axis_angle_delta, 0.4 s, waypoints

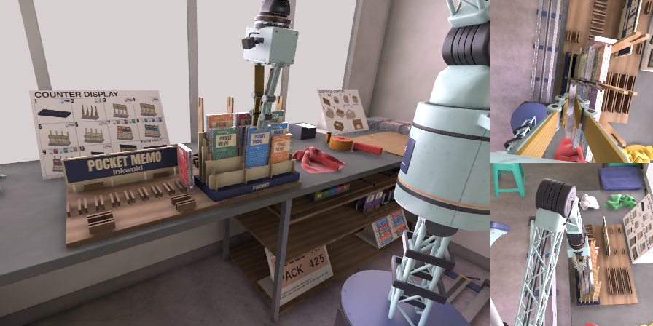R 552 340 218, 9 -5 -99, 87 -49 10, 15. Base. Camera 258 1009 354, 42 -84 -34, -89 -46 4

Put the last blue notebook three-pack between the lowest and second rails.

position: -0.5 0.3 -1.6; rotation: -0.52 -0.85 -0.01 8.3; gripper: 1.2
base: 0.0 0.0 0.0
